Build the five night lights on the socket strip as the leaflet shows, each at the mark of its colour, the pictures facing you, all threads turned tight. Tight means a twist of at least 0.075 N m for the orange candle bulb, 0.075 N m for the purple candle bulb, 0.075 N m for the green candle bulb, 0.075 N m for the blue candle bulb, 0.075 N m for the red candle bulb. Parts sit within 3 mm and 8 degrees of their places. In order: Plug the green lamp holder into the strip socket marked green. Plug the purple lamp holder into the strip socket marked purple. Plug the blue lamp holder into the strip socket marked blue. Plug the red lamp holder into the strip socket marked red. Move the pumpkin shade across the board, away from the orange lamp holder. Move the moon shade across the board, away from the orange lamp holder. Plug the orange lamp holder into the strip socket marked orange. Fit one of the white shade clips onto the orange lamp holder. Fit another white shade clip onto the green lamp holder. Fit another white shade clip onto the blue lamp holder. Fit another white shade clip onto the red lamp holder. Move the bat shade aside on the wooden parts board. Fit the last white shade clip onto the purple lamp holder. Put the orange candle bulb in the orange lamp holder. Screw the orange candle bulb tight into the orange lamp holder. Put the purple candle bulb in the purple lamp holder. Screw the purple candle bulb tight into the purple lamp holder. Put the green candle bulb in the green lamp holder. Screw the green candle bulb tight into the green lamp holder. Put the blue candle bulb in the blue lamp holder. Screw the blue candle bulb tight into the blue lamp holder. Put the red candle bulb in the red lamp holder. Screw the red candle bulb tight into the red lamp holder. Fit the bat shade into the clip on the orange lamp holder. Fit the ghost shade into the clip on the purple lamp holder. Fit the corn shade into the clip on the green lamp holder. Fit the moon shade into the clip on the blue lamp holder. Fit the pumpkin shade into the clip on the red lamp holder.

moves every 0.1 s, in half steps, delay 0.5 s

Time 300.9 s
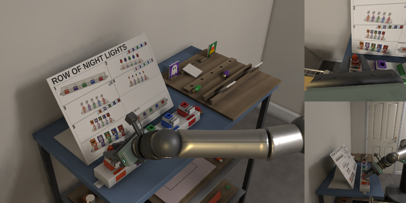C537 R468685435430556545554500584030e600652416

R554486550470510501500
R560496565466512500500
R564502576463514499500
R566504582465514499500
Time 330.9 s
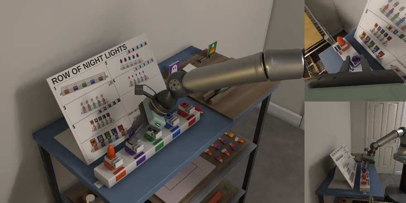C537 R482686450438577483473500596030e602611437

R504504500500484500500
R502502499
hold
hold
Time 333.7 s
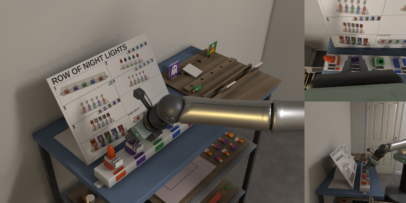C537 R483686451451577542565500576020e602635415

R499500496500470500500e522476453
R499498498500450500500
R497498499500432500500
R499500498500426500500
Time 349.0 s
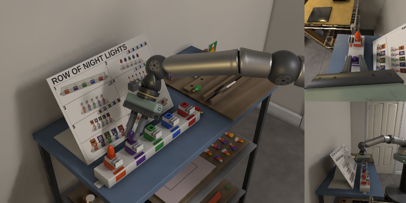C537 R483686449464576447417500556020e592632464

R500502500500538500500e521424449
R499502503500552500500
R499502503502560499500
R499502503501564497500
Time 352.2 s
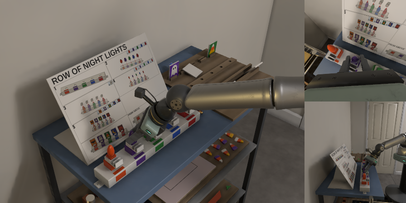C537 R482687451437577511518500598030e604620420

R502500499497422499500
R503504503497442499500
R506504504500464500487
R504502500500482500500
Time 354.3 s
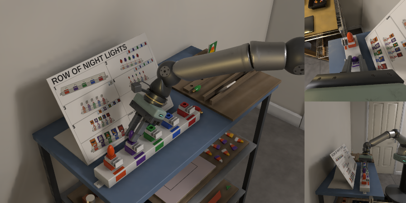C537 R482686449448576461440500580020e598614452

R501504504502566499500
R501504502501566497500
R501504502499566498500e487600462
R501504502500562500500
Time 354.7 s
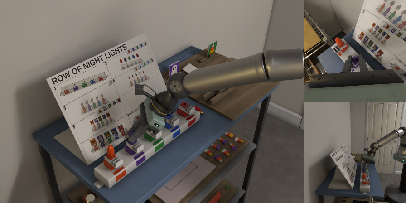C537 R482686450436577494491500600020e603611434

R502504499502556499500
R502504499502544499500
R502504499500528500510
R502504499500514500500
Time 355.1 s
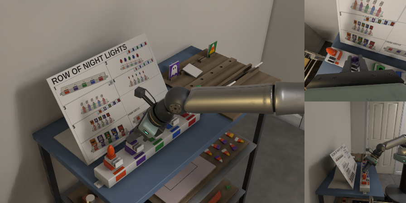C537 R482686451442577526541500591020e604626416

hold
hold
R499500498500496500500
R497500499500486500500
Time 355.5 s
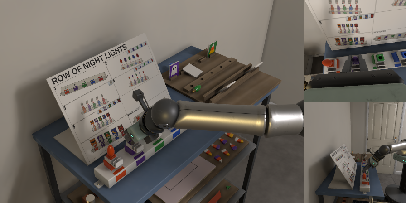C537 R483686452457577548574500567020e598641420

R497500497498472501500
R497498499498450501500
R499500498500432500500
R501500497502426499500e521408509
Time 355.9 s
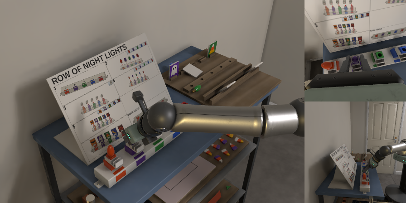C537 R483687452460577551578500562030e597643423

R500502496502426499500
R500502496500426500500
R500498496499424498500e490430607
R499496496499420498500
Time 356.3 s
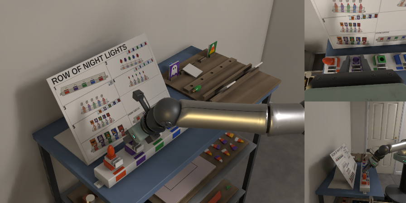C537 R482687451450577539562501578030e601636416

R498498494500414500500
R501496497498412501500e470528606
R501498497498414501500
R502500499498422501500
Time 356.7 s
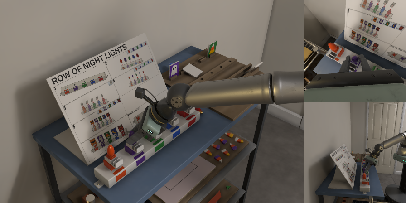C537 R482688451436577507511500599030e604616425

R503502503499442498500
R506502504499464498486
R504502500500484500500
hold
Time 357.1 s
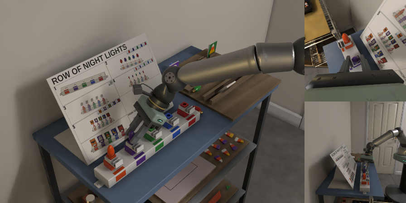C537 R482687449444577468451500587030e599613449

hold
hold
hold
R500502500500508500500
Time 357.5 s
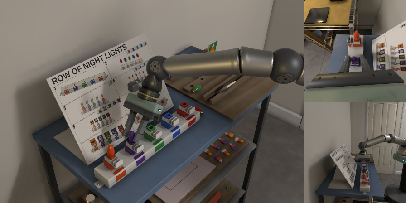C537 R483686449464577447418500557022e593631463

R498502501499520498500
R498502501499538498500
R499504503500552500500
R499504503502560499500e529434431
R500504504501564497500
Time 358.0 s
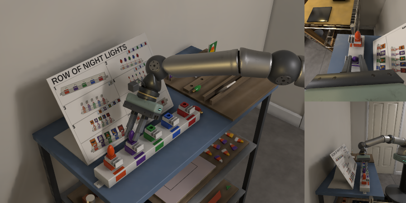C537 R483686449464576447418500557020e592631464

R500504504501566497500
R500504504499566498500
R501504504500566500500
R500506504502568499500
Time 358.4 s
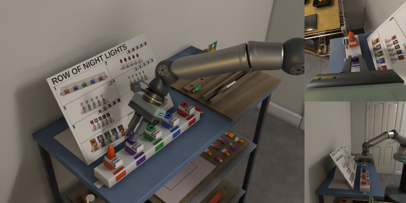C537 R483687449449576461439500580020e596618456

R500504504501568497500e508564394
R500504504500566500500
R497504503502566499500
R499502503502566499500
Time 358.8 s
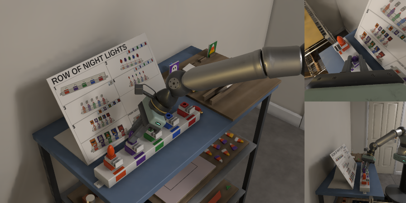C537 R482687450437577489484501599021e602610440

R499502503502566499500
R501502502500560500500
R501502502501544502500
R503504501500530500500
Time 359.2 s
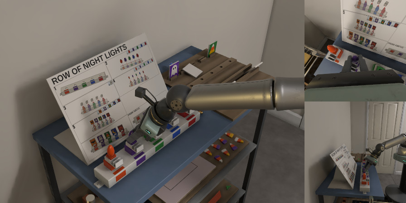C537 R483687451438577517527501596021e604621419

R502504499500516500500
R500504500
hold
hold
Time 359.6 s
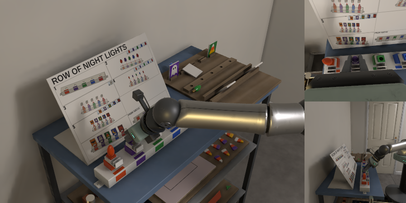C537 R483687452455577546571500570021e600639417

R500504500499500498510
hold
hold
hold
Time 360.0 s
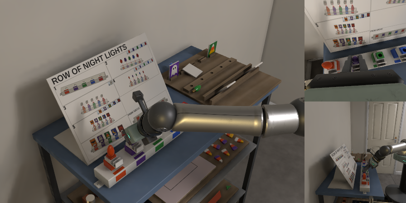C537 R483687452459576550578500563020e597643423

hold
hold
R499498498500486500500
R497498499500466500500
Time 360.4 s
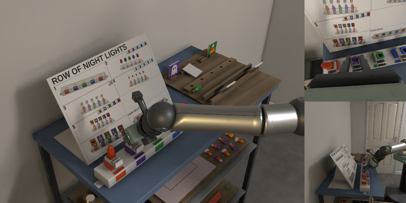C537 R483687452460577550578500563030e597643423

R497496499498446501500e533426459
R498500501500430500500e530390495
R501502497500422500500
R502502493500420500500
R502500493500432500500
R500496494500450500500
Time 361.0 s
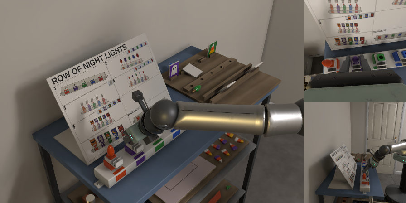C537 R482687452454577544570500572030e599639418

R499496496500468500486
hold
hold
hold
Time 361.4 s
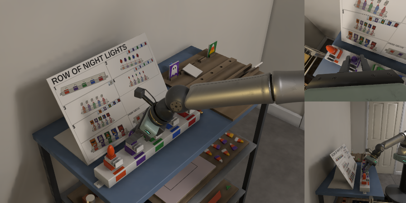C537 R482688451438577513520500598030e603615426

R500500500500504500496
R501500502500512500500
R501502502500524500500
R500502504500538500500
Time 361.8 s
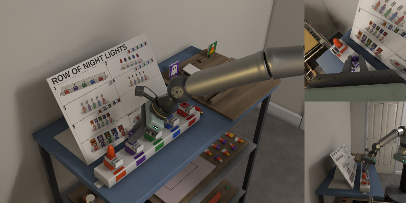C537 R482687450436577497495500600020e603609438

R500502504500550500500
R500502504500554500500
R501502502502556499500
R501502502502558499505
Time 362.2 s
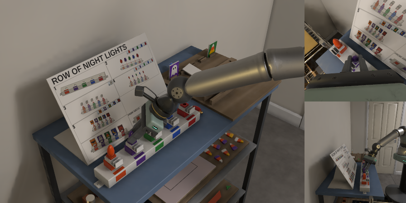C537 R482687450436577498497500600020e603609436

R501500502500556500500
R501500504500552500500
R501502504501544502500
R501502502501532502500
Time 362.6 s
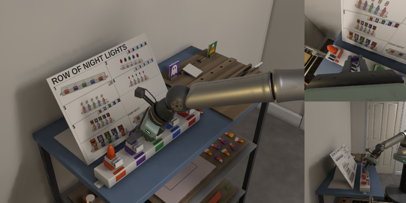C537 R482687451438577517527501596021e604619421

R501502502500518500500
hold
hold
R500502500500502500510
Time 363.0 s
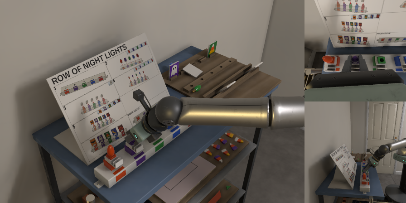C537 R483687451453577543567500574021e600635418

hold
hold
hold
hold
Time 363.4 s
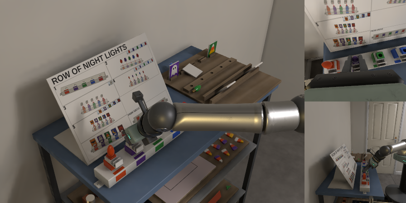C537 R483687452459577550577500563020e597641423

hold
R502494499
R505490496
R507482491
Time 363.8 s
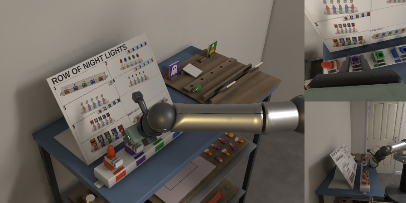C537 R483687452460576550578500563030e597641423

R509474490
R515466494497500499500
R522464500496500495503e514472482
R528468513493498494500
R535478529491498493500
R544488547489498489500
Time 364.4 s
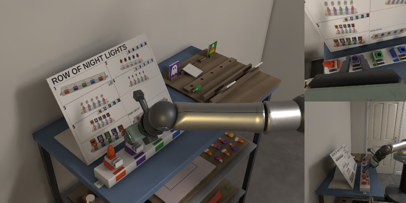C537 R484685451460577550578500563030e598639422

R548498563489498487506
R552504574487498488500
R555506580487498488503
R555510586489498487500e505458530
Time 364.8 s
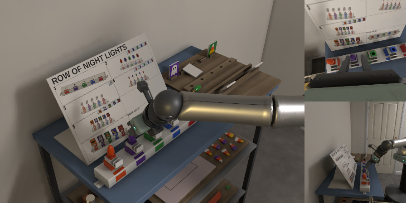C537 R488678451461579548577500563033e601632417

R555514592489498489500e501464536
R557514592487498490500e500462545
R560514593487498488505e499464554
R558516593487496488500e495470560
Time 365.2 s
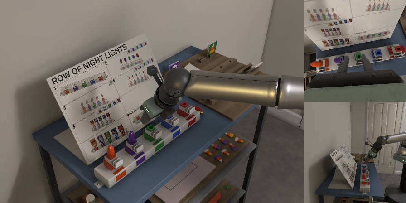C537 R499676464467586539576499565039e605620418

R556516594487496490503
R557516592487498490500
R557518592487498488504
R557518592487498488500
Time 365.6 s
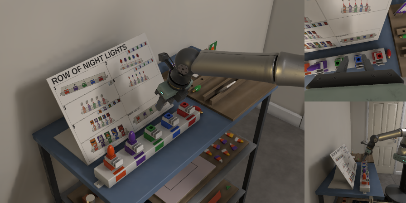C537 R511679484474592531575499566042e606611426

R555520592487498488503e492502574
R556524590487496488500e488512575
R553530587485496489500e490518579
R547530576485498489500e490524575
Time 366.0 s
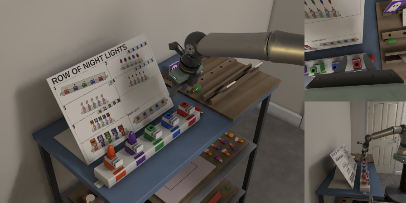C537 R522682502480596522573500568050e605604440

R538532560487498490500
R526526539491498493500
R516520524494498496503
R506510510
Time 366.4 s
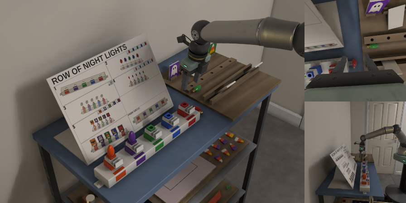C537 R535687523489599512572500570057e603605456

hold
hold
hold
hold
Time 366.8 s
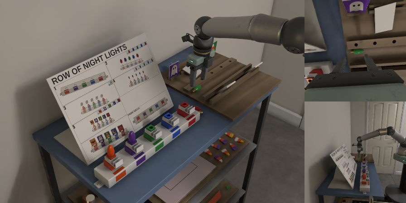C537 R544694538496600501570502571057e601610471

R500508500
R500516500502502499500
R498526501
R497530499502502499500
R497530499
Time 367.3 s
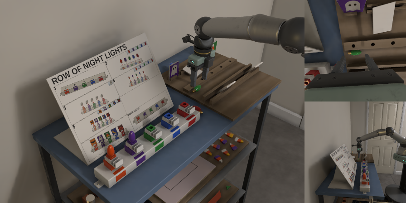C537 R546695540498600500570502572060e601611472

R499528498500502500500
R500520500
R501510502
R500502500
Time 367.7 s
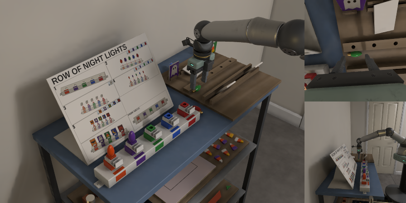C537 R545700540498600500570501571060e600612472

hold
R500500500500500500487
hold
hold
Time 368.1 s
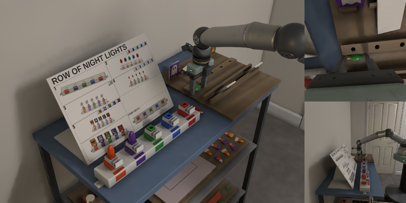C537 R545705540498600501571501570060e599615473

hold
R500500500500500500496
hold
hold
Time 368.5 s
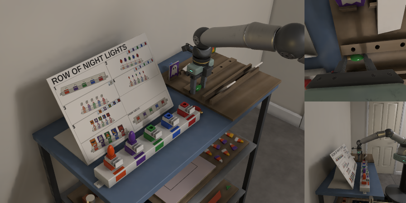C537 R545705540498600501571501570051e599615473

hold
R501494497
R504488494
R508482488
R511482485498502501500
R511486483496502500500
R507492484496502500500
R504502488496502501500
R502508493496502501500
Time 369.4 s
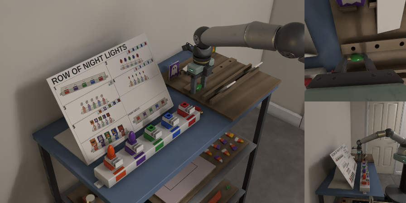C537 R546704539498600501571501570051e599614472

R501508497
hold
hold
hold
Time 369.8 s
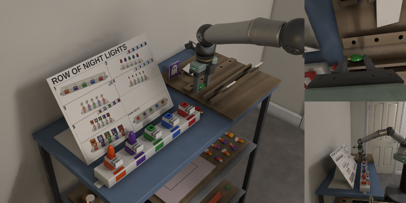C537 R548701536498600499572503569051e601610470

hold
R500504500e497506497
R500508500e496508495
R499512498500498500500
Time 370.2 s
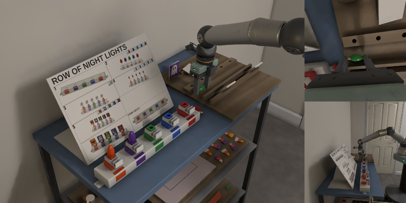C537 R548702535497600497573504568051e601610470

R500512500
R500510500
R500506500
R500504500
hold
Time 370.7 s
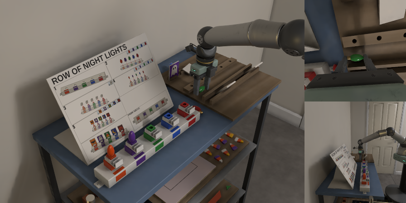C537 R548703535497600497573504569051e600611469

hold
R498500501501500502500
hold
hold
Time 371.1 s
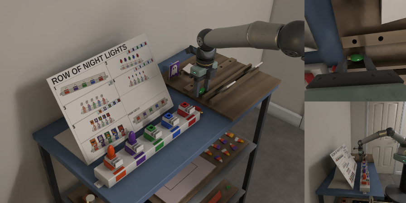C537 R548705535497600497572504569051e600612470

R500500500500500500510
R500500500500500500509
hold
hold
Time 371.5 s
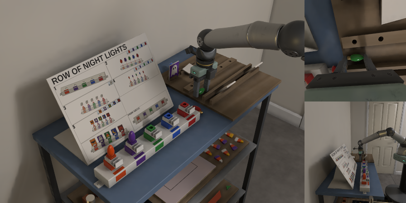C537 R548705535497600497572504569051e600612470

R500498500
R500492500
R500484500
R502474499498506501500
